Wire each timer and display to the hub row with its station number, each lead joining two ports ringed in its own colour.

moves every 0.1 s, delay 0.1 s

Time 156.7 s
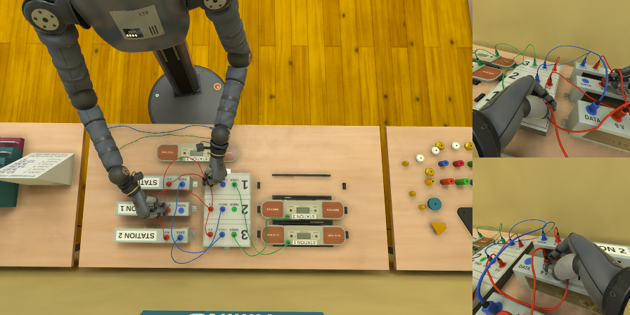C582 R431789240570570485499480402000t519537624i516557627m507545562r490543555l478542550e362752341 L469795268441571461450506587000t512457624i517450625m507455563r490457556l478459551e504758386

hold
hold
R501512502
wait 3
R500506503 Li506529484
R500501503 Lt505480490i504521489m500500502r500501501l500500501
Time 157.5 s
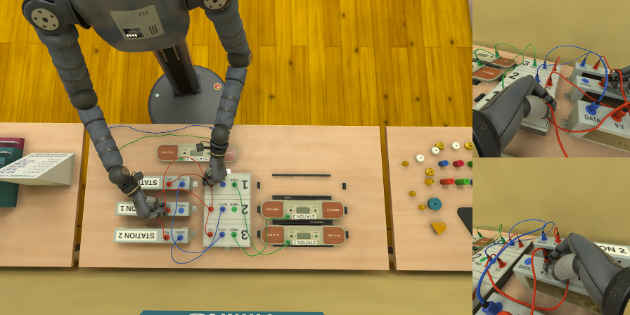C582 R431789240570570485499480402000t519537624i516557627m507545562r490543555l478542550e362752341 L469795268441571461450506587000t512457624i517450625m507455563r490457556l478459551e504758386

R501500502 L501500498t504499497i500500498m500501507r500500504l501501503
L501499498t503514500i498486500m500500508r500502505l501502507
L501499498t502515500i498484500r500502508l500502505
L501500498t501513501m500500502
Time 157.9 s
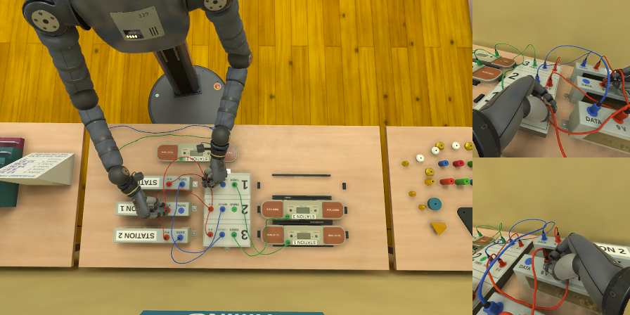C582 R431788240569571486500481402000t518538624i516557627m507545562r490543555l478542550e362752342 L469795267441571461450506587000t514460623i516446625m507456569r490458560l479460554e505758385

L501500499m499500502r500501503l500500502
Lr500500502
Lm500500502l501500502
hold
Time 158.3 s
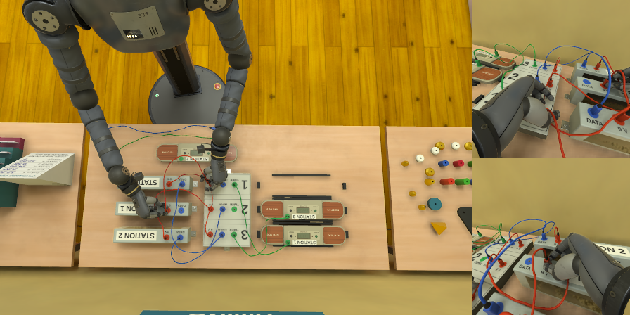C582 R431788240569571486499481402000t518538624i516557627m507545562r490543555l478542550e362752342 L469795266441571461450506587014t515473624i515433625m506455573r490460566l478461558e505758385

Lm500501501
Lm500501501
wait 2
L501500501
L503501503
L504502504
L505503505
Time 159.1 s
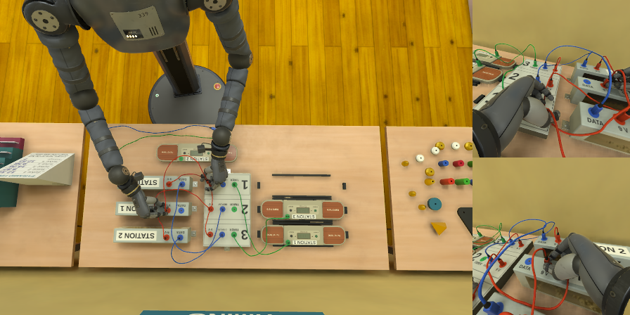C582 R431788240569571486499481402000t518538624i516557627m507545562r490543555l478542550e362752342 L470795267441571461450506587014t515473624i515433625m506457574r490460566l479461559e505758385

L506503505
L506503506
L504503505
L503502503
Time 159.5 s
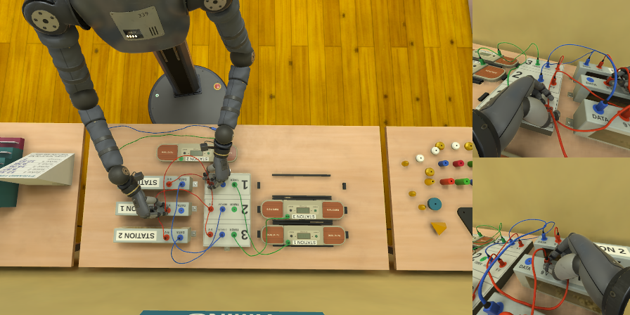C582 R431788240569571486499481402000t518538624i516557627m507545562r490543555l478542550e362752342 L472796269441571461450506587014t515473624i515433625m506457574r490460566l479461559e507757387

hold
hold
hold
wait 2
L501501501
